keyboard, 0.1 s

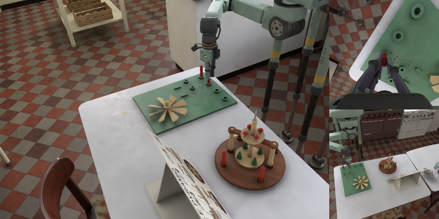R 138 774 1161, 0 100 0, -51 0 -86, 11. Base. Camera 846, -6 64 77, 100 9 0

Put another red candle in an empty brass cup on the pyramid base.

> r15 s1 x11
